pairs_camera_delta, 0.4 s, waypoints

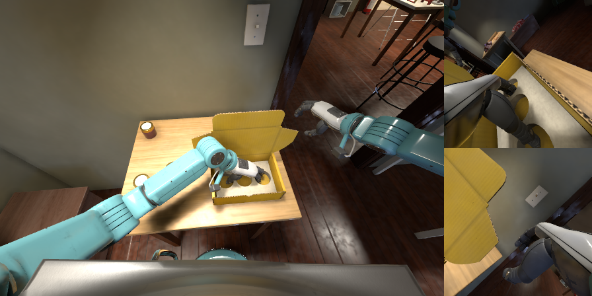R 273 -83 569, -19 18 97, -38 -92 10, 53, tips 15 13 124, 21 81 125, 4 81 126. L 80 118 620, 1 53 85, -100 9 -4, 96, tips 15 11 123, 21 -100 125, 4 -100 125. Base. Camera 1370, 0 -58 -81

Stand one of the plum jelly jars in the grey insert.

R: position x=+0 y=+0 z=+0 grip=+1 thumb thumb_x=+0 thumb_y=+0 thumb_z=+0 index index_x=+0 index_y=+0 index_z=+0 middle middle_x=+0 middle_y=-1 middle_z=-1 | L: position x=+0 y=-11 z=-16 grip=-4 thumb thumb_x=+0 thumb_y=-3 thumb_z=+1 index index_x=+0 index_y=+0 index_z=+0 middle middle_x=+0 middle_y=+0 middle_z=+0
